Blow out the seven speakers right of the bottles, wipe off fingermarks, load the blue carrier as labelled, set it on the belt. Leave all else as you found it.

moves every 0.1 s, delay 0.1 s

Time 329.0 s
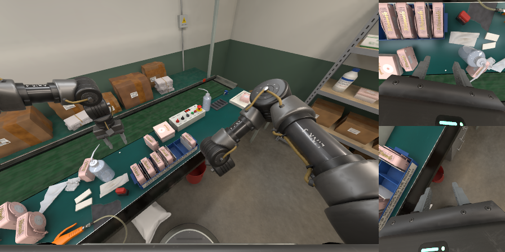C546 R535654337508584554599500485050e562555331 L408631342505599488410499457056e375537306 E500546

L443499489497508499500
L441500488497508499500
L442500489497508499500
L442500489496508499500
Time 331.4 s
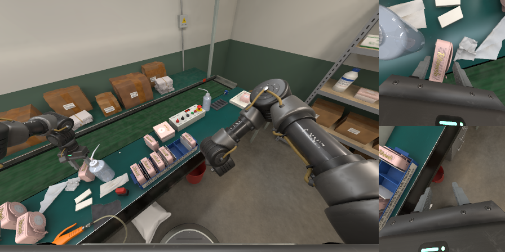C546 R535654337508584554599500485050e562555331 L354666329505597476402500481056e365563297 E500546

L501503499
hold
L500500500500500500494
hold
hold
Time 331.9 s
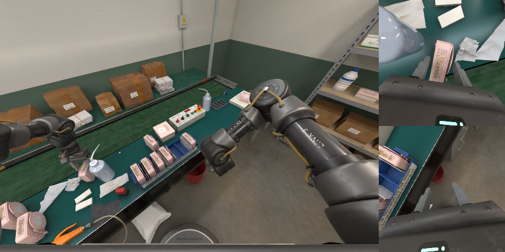C546 R535654337508584554599500485050e562555331 L354668329505597476402500481056e365565296 E500546

L500500500500500500494
hold
L500499500500500500494
hold
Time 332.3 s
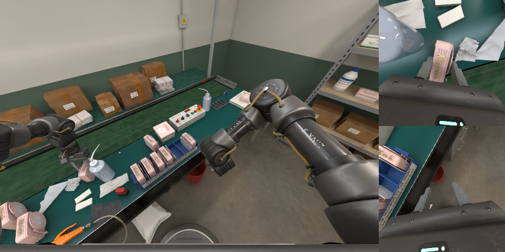C546 R535654337508584554599500485050e562555331 L354668329505597476402500481044e365565297 E500546

L500499500500500500494
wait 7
L501498500
hold
hold
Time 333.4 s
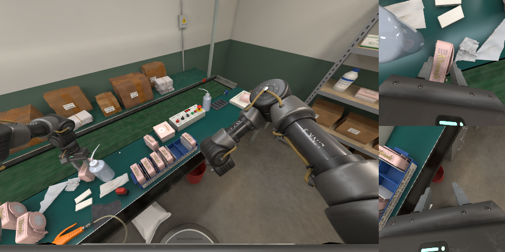C546 R535654337508584554599500485050e562555330 L355668329505597476402500481041e366565297 E500546

hold
L500493500
L500484500
L500469500
L501456499
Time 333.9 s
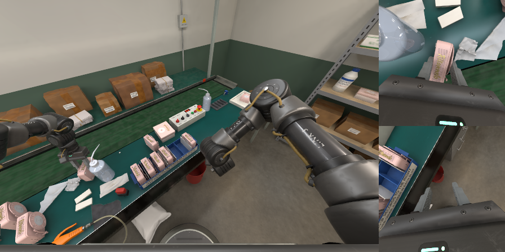C546 R535654337508584554599500485050e562555330 L355665329505597476402500481041e365563296 E500546

L501446499
L501442499
L500440500e494462490
L501440501e500458495
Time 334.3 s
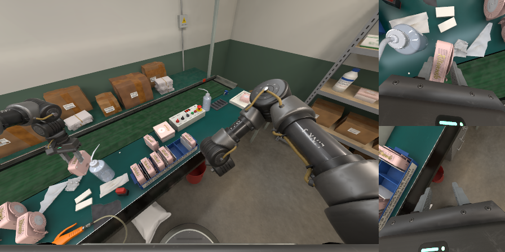C546 R535654337508584554599500485050e562555331 L355645329505597477402500481041e360551291 E500546

L502441500e503458496
L506443501500501500500e505458496
L511456502500505500500e508465499
L517471504499510500500e511474504
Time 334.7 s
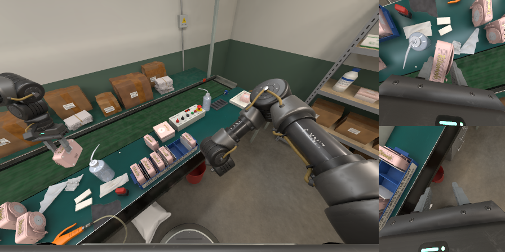C546 R535654337508584554599500485050e562554330 L355621329505597477402500481041e360534288 E500546

L522484506499515500500
L526492508500519500500
L529496508500520500500
L531498508500520500500
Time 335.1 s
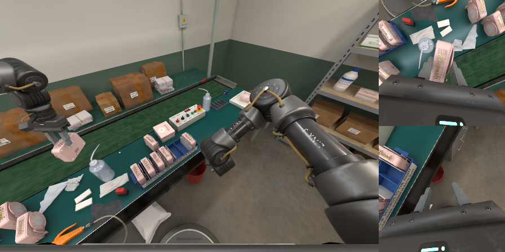C546 R535654337508584554599500485050e562554330 L363613331500597476400500500041e364526290 E500546

L532499508500520500500
L533499509500520500500
L532499509500520499500
L532499508500520499500
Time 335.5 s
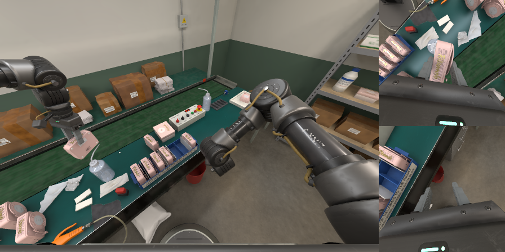C546 R535654337508584554599500485050e562554331 L376613335493597477404500528041e369523296 E500546

L532500508500520500500
L532500508500520500500e520491514
L532499509500520500500
L532498509500520500500
